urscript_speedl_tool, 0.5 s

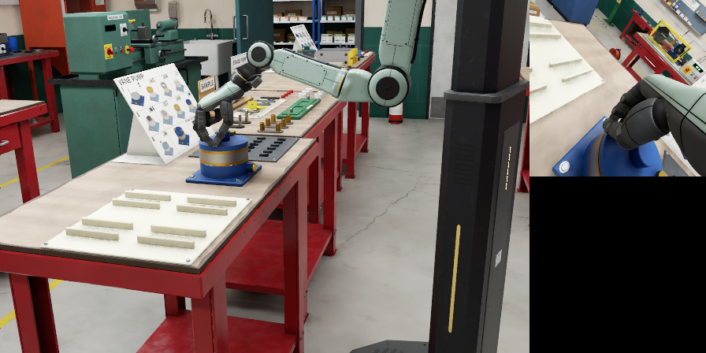R -147 374 1522, -6 100 0, -100 -6 0, 0, tips 36 52 144, 30 65 148, 6 70 148, -13 51 67. Base. Camera 490, -1 30 95, 100 2 0

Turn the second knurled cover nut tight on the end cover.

speedl(in_tool([0.000, -0.001, -0.007, 0.01, 0.00, 0.01]), a=5)
rq_move(191)
set_thumb([-0.007, -0.080, 0.025])
set_index([0.006, 0.060, 0.013])
set_middle([0.002, 0.059, 0.019])
set_ring([0.000, -0.005, 0.022])
set_base([0.000, 0.000, 0.000])
